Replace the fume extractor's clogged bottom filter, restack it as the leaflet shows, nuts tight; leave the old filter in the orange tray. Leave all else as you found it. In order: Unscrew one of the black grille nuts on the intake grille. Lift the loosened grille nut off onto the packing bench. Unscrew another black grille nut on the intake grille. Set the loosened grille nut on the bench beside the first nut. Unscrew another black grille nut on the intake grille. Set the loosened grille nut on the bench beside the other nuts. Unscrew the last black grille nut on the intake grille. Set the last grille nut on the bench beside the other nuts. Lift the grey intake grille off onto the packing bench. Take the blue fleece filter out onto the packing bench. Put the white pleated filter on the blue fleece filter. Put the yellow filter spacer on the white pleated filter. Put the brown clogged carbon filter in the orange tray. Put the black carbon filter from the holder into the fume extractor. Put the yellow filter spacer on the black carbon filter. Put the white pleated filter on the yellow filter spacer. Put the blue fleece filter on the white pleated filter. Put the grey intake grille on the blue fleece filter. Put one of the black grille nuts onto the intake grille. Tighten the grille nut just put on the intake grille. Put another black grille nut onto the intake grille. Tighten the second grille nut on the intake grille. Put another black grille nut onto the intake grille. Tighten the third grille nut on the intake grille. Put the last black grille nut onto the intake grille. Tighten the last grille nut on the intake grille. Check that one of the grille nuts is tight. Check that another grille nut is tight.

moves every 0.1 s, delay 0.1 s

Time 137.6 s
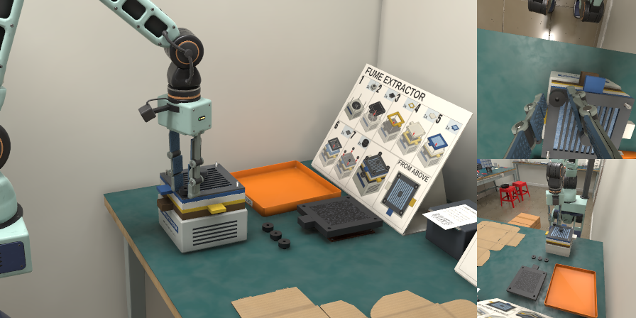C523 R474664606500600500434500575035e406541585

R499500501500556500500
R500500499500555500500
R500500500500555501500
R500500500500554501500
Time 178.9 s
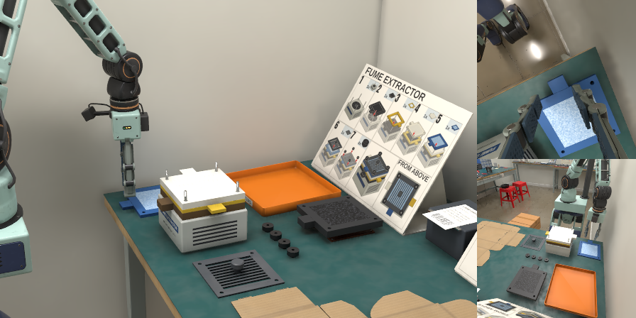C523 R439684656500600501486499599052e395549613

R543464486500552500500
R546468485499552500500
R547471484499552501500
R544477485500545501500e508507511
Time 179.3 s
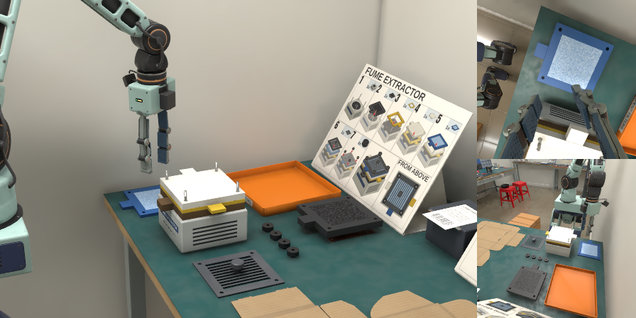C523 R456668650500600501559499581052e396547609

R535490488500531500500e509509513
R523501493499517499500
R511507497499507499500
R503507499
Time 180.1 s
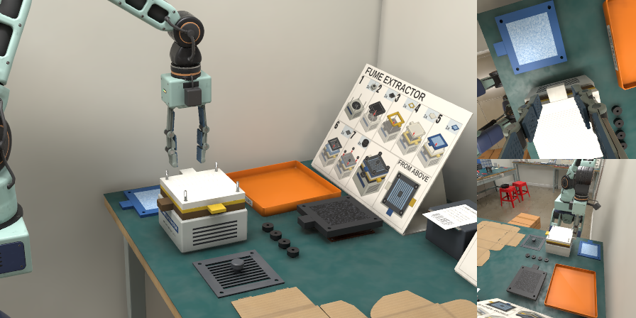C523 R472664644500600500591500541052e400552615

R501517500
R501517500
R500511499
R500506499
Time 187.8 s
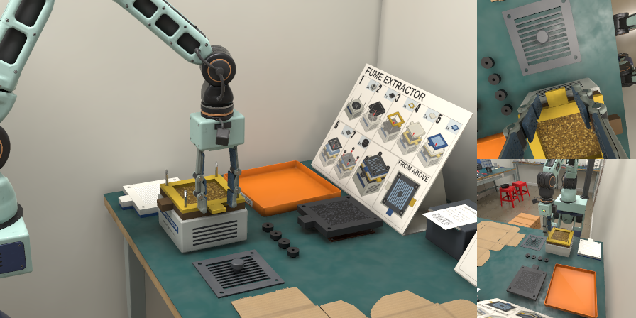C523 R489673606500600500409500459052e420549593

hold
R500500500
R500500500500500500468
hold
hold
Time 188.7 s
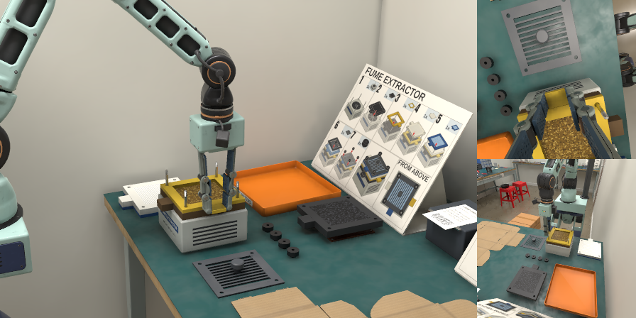C523 R489673606500600500409500459031e421549594

hold
R500494500
R500487500
R500481500
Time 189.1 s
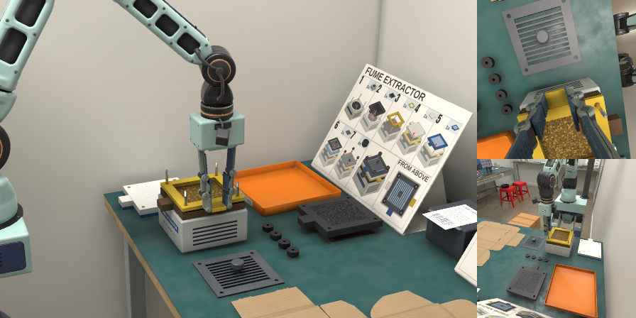C523 R489671606500600500409500459031e420549593

R500478500
R500477500
R498477501500501501500
R490479508500508501500
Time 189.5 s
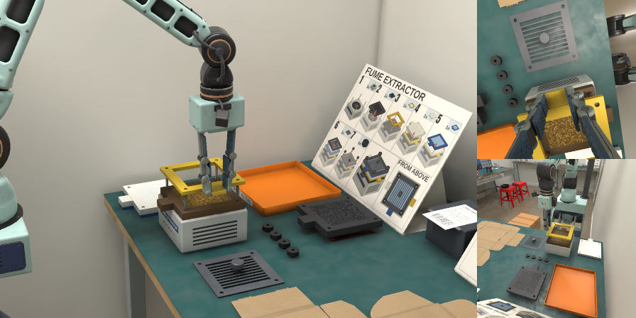C523 R489662606500600500409500459031e416546591

R481482517500516500500
R471490527500524500500
R463497534500531501500
R460502536500534501500
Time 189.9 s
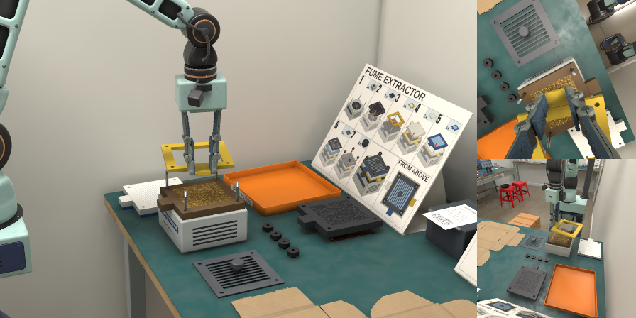C523 R479656615501600500401501488031e408543589

R461503536500534501500
R461503537501534501500
R460503537501535501500e483498507
R459503536501535501500
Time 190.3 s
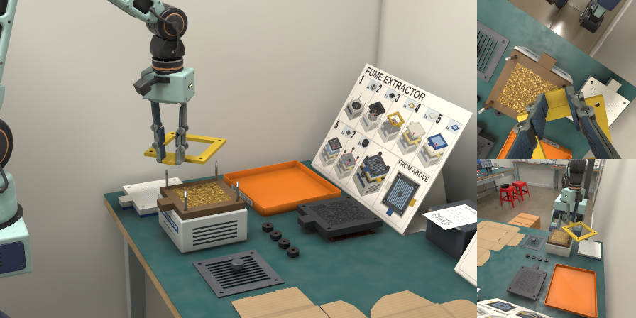C523 R462657632501600500408501539031e400541590

R459504537501535501500
R462506536501534501500
R463511535500533501500
R467523530500526501500
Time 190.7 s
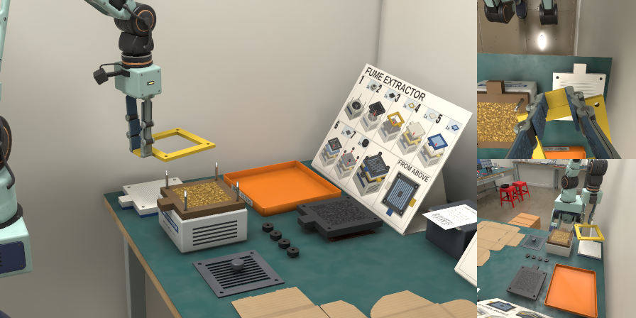C523 R445659648500600500440500580031e393541594

R473536525501518500500
R484546515501510500500
R494549506501503500500
R499546501
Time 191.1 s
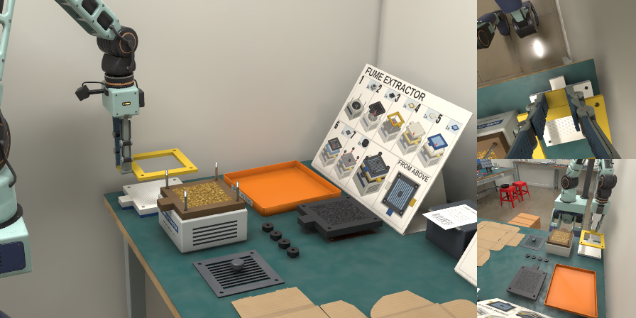C523 R435676657500600499460501592031e392545607

R501538500
R501526499
R501513499
R500506500
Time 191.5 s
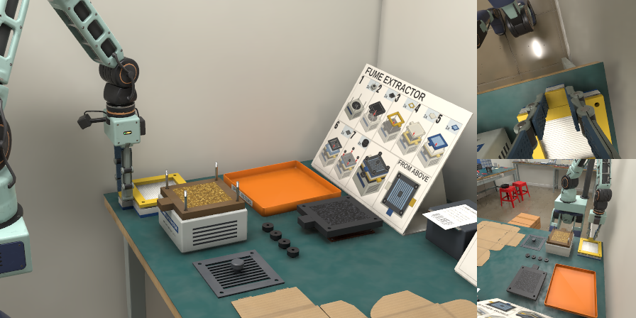C523 R435691657500600500460500592031e396552617

hold
R500501500
hold
R500501500501500500521
hold
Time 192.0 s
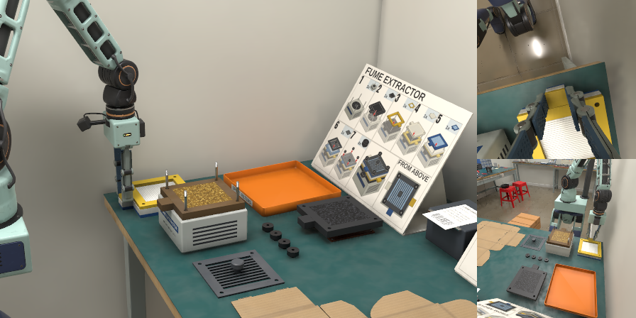C523 R435691657500600500460500592031e397552617

R500501500500500501500
hold
hold
hold
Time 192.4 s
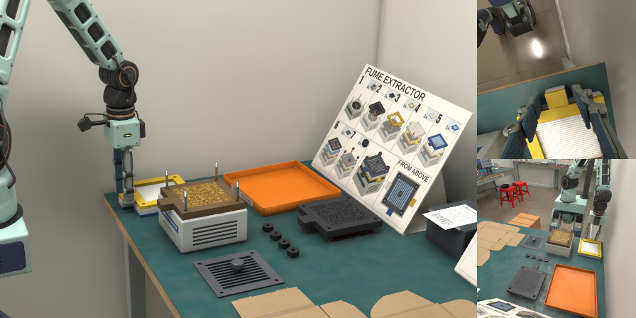C523 R435691657500600500460500592052e397552617

R500499500
R500493500
R501485498
R506474491
R512467482e493484473
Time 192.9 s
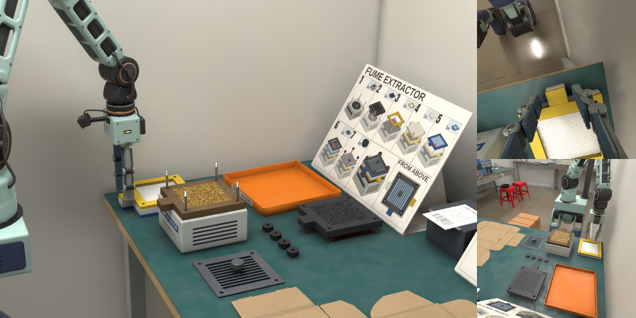C523 R435688657500600500460500592052e396551615

R520467469e497484469
R526473460e502486468
R530478455e505489470
R531481453e504491473
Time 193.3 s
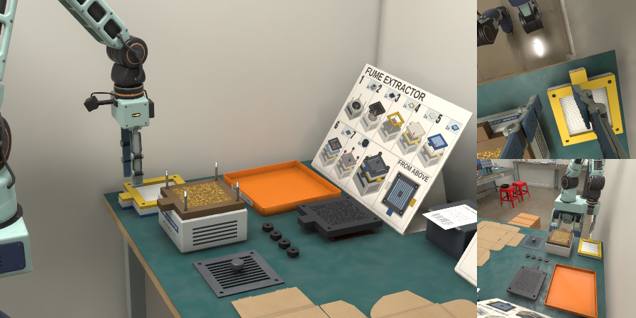C523 R443674644500600501460500592052e395544602

R532482453
R530485455
R525495463
R518505474
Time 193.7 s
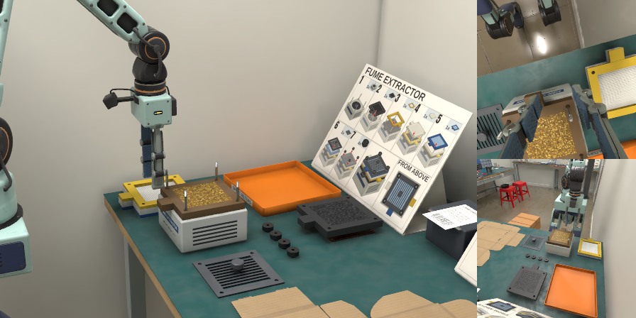C523 R456666624500600501460499592052e397541591

R510509486
R503508496
R500505500
R500502501500499499500
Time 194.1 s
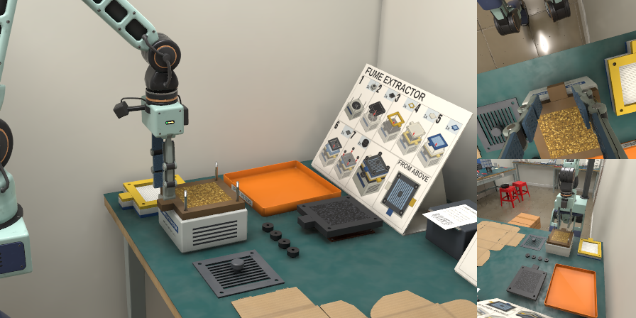C523 R461669616499600500460500592052e400541591

hold
R500500500500500500500
R500502500
R500509500
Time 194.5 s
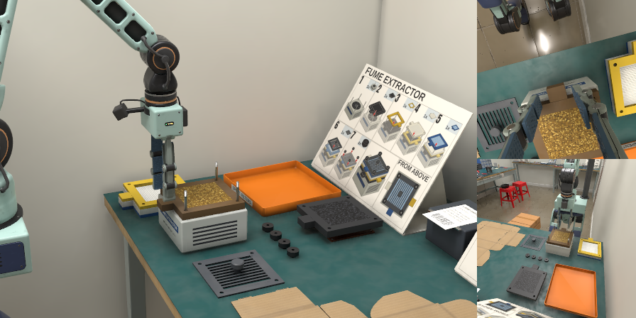C523 R461670617500600500459500591052e400541591

R500517500
R501517500
R501511500
R500505500
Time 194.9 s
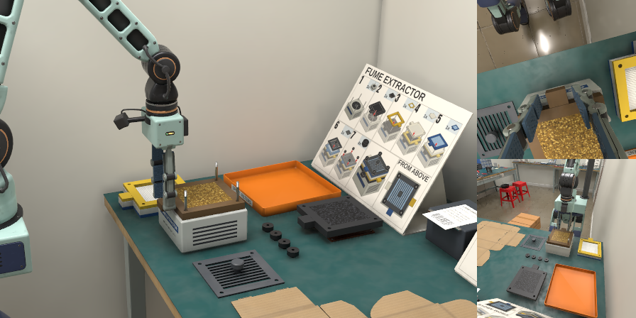C523 R462675617500600500459500591052e403543595

hold
hold
R500500500500500500468
hold
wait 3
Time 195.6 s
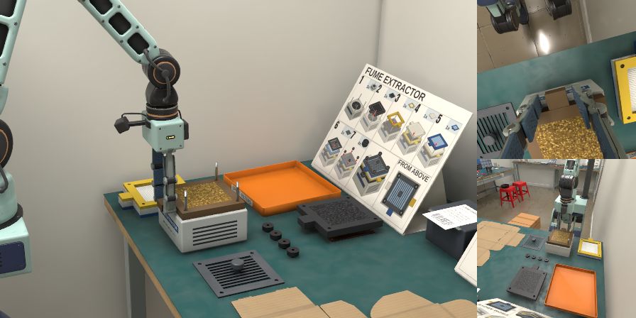C523 R462677617500600500459500591052e404543596

hold
hold
hold
hold
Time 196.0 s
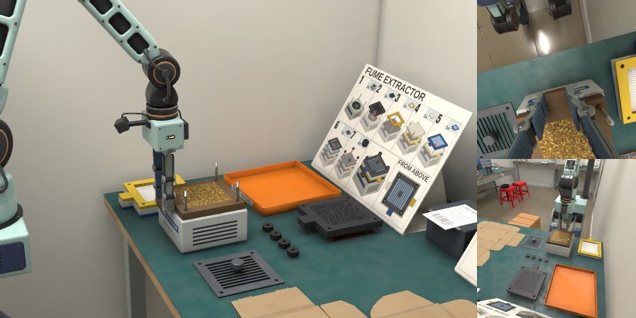C523 R462677617500600500459500591032e404543596

hold
hold
hold
R500491500
R500482500
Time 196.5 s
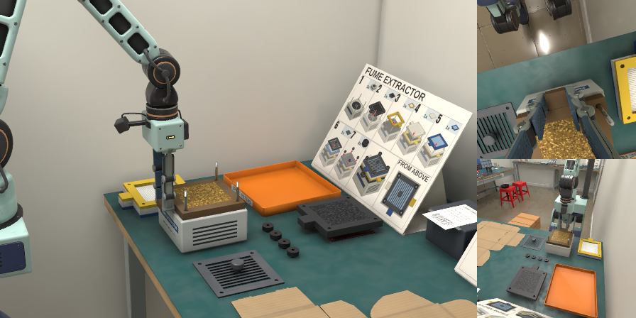C523 R462677617500600500459500591031e404543596

R500475500
R500471500
R500470500
R501470501
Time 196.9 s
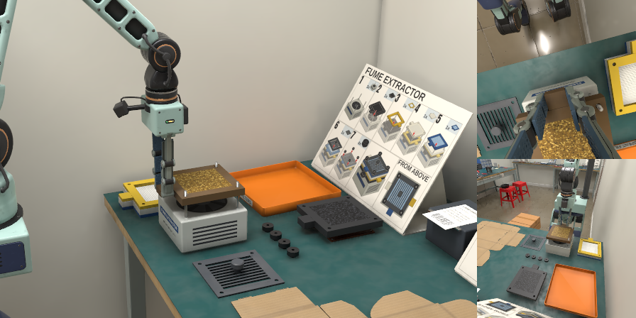C523 R462667617500600500459500591031e399541590

R507471508
R514475517500499500500
R525487530
R535497540e522515541
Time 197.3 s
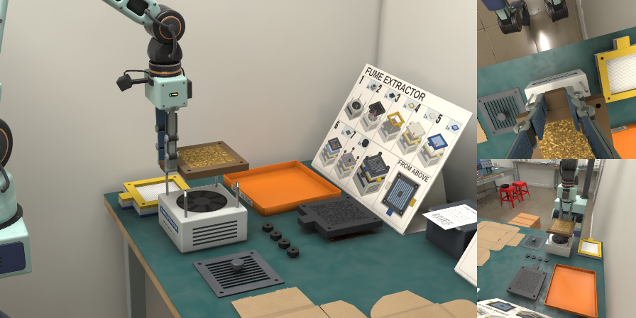C523 R465654620500600500459500591031e397540586

R538505544500499499500e525520544
R538507545e527524540
R539508544502499498500e528527536
R539508544
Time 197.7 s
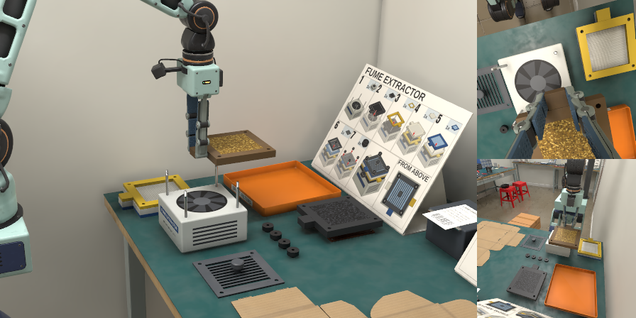C523 R480655638499600499458501591031e409549605

R538508545501499499500
R538509544
R537515543501499498500
R533523538
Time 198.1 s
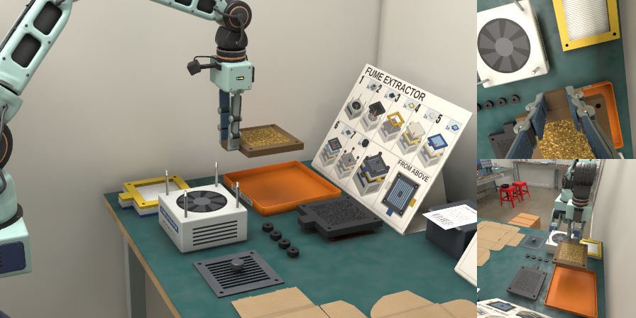C523 R498659658498600499457500590031e423565620

R526536530502499498500
R519547520
R511547511
R504540504501499499500
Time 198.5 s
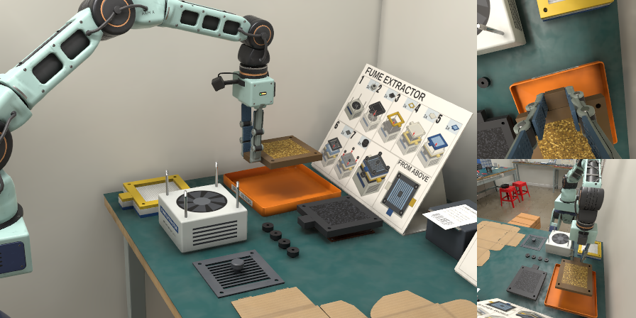C523 R509674671499600499456500590031e436584627

R500526500
R500512499
R501502500
hold
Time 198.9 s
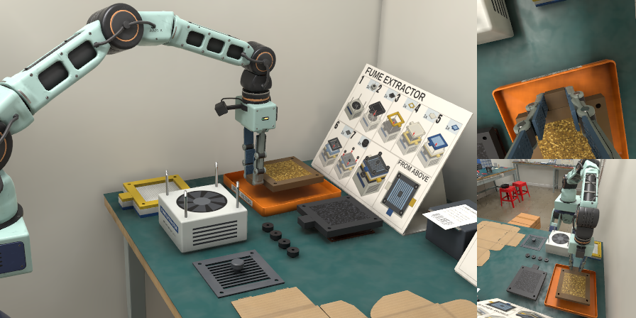C523 R510687672499600500455500589031e438590629

hold
hold
R501511500500501499500
R502522500
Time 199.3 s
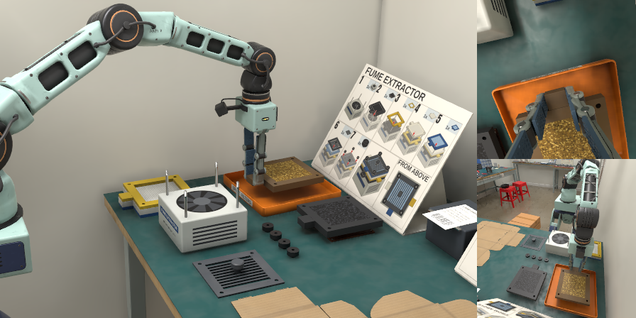C523 R510687672500600500455500589031e438590629

R501523500
R501514500
R501505500
hold
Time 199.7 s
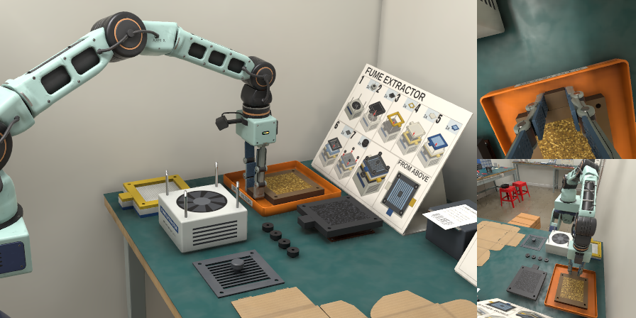C523 R511696672500600500456500590031e440594630

hold
R500501500500501500521
hold
hold
hold
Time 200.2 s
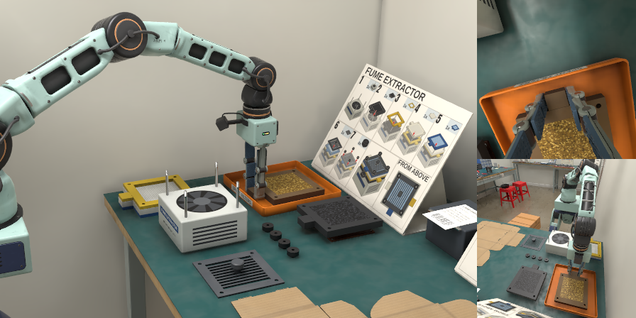C523 R511696672500600500456499590038e440595630

hold
hold
R500499500
R500496500
R500492500
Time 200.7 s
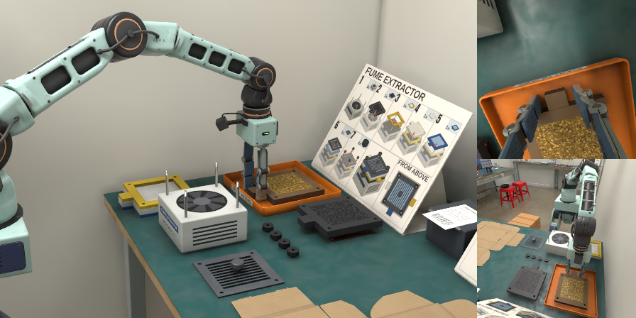C523 R511696672500600500456500590052e440594630

R500487500
R501482498
R507478488e498489495
R515478476
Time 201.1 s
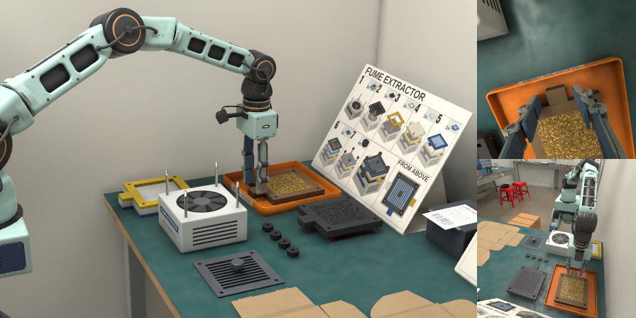C523 R511690672500600500456500590052e439592629

R523483464500501500500
R528488455
R529492452500501500500
R530493451500502500500
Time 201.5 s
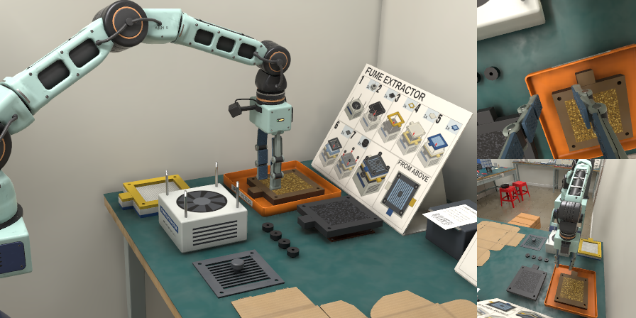C523 R520683657500600500457500590052e443587623

R530495451
R529498453499501500500
R523506462499501500500
R517512473
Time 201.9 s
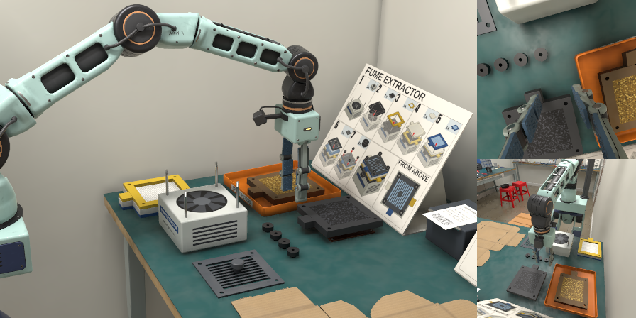C523 R533680636500600500459500591052e451588612

R509513487
R503510496
R500505500
hold
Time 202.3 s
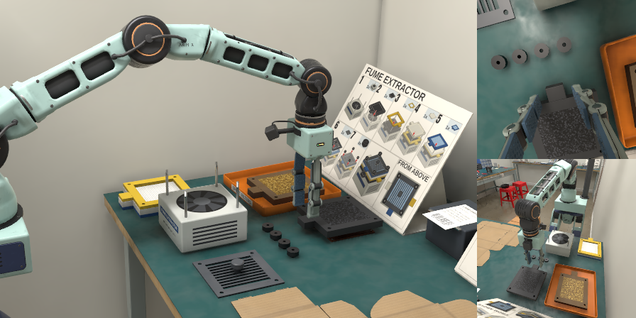C523 R537685628500600500460500591052e455591609

hold
hold
R500509500
R501518499500501500500
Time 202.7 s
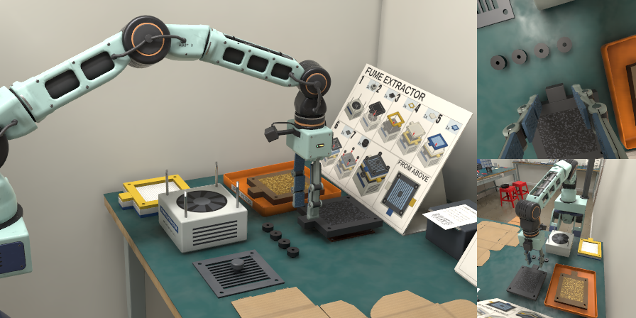C523 R537686628500600500460500591052e455591609

R501518499
R501511499
R500505500
hold
